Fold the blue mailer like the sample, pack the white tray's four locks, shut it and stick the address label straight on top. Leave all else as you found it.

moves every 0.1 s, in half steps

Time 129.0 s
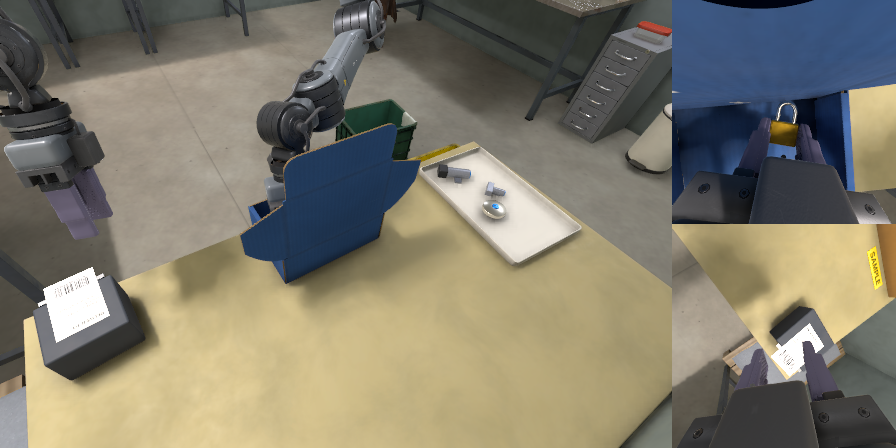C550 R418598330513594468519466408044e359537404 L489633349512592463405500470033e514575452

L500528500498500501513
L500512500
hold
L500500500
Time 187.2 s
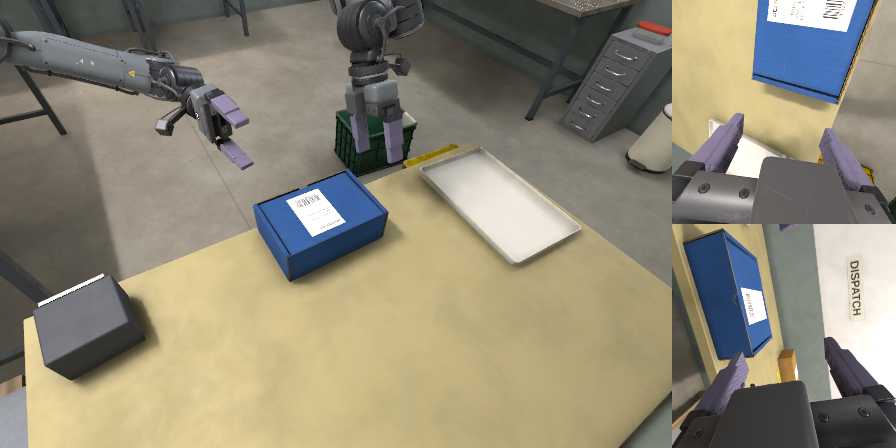C550 R461601382569514429508401489094e350566406 L524606386521591465452540578094e510568484

hold
hold
hold
hold
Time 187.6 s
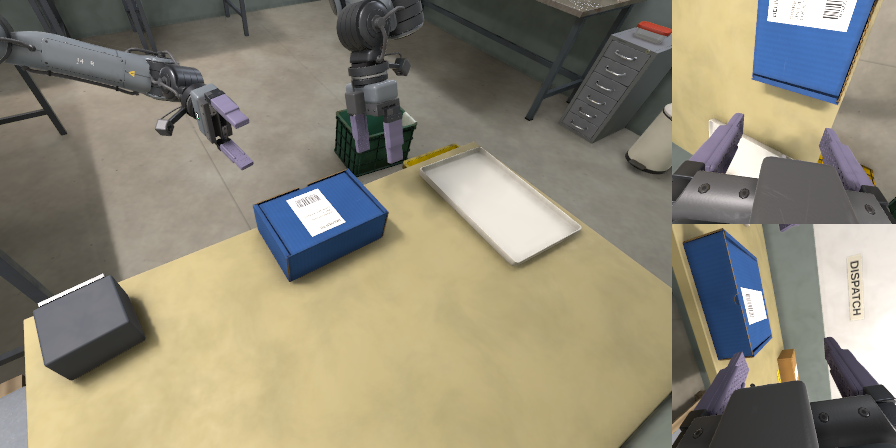C550 R461601382569514429508401489094e350566406 L524606386521591465452540578094e510568484

hold
hold
hold
hold
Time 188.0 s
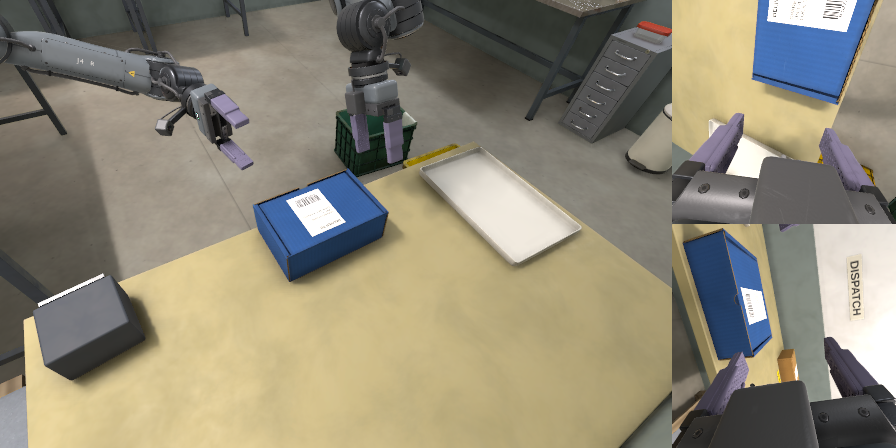C550 R461601382569514429508401489094e350566406 L524606386521591465452540578094e510568484

done
